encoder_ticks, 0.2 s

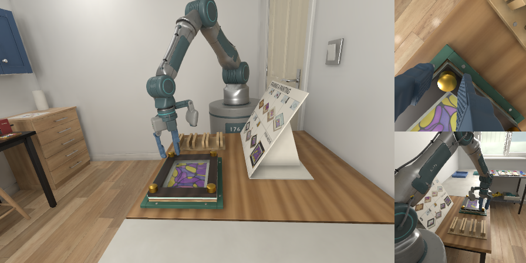R joints 29 46 93 4 45 -60, 543 -275 52, -4 8 -100, -47 88 8, 38. Torso joints 154. Base. Camera 1190 -93 352, -94 -13 -32, -11 99 -8
2383,2567,3106,2093,2562,1364,38,154,0,0,2048

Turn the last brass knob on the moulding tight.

2379,2567,3106,2046,2568,1067,38,154,0,0,2048
